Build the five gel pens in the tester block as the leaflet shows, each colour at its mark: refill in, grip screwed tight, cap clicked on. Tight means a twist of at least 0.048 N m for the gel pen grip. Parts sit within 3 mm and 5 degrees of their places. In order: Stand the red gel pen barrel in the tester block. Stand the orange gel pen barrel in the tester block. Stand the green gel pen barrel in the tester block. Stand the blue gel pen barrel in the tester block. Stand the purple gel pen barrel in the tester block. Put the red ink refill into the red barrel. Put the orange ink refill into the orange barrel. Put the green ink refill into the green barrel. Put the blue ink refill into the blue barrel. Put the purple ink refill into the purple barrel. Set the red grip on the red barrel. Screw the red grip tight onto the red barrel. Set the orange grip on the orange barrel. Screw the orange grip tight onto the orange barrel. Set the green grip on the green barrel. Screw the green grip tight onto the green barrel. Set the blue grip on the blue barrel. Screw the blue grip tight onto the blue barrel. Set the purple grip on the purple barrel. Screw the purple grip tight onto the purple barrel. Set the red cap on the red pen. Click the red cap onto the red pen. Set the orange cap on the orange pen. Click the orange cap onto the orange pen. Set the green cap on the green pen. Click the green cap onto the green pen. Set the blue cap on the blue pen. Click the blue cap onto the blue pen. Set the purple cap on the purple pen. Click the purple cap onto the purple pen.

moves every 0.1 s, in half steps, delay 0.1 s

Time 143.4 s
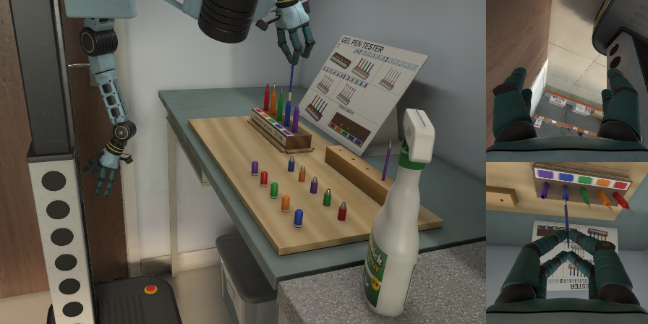C523 R540542518532593520455496589000t519493631i519509632m481506630r481495630e495511439 L378670586449586492555525420112t519566631i519434631m481434631r481566631e388549598

R497508500
hold
Ri500477488
hold
hold
R497532500
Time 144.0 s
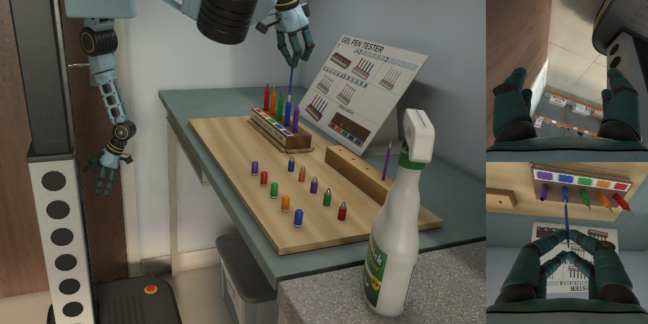C523 R539543518531593520455496589000t519493631i519509632m481506630r481495630e495511438 L378670586449586492555525420112t519566631i519434631m481434631r481566631e388549598

R497568500
R499600499
R499610499
R499596499
R496574498t500510495i500482491m500488494r500513493
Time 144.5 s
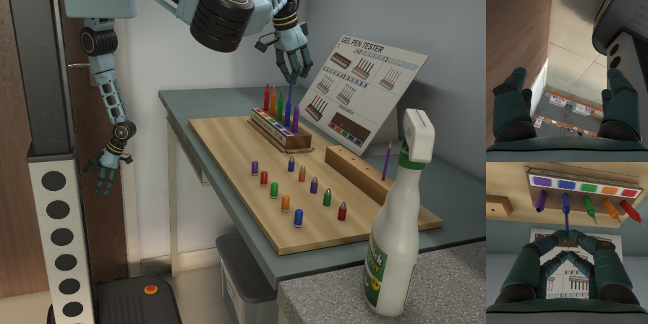C523 R540556518531593520455495589000t519493631i519509632m481506630r481495630e492515438 L378670586449586492555525420112t519566631i519434631m481434631r481566631e388549598

R496544498t500504499i500494498m500496498r500504498
Rt500499500i500501500m500501500r500499500
R497508500t500497500i500503500m500503500r500497500
Rt500495500i500505500m500505500r500495500
Rt500492499i500506499m500506500r500493500
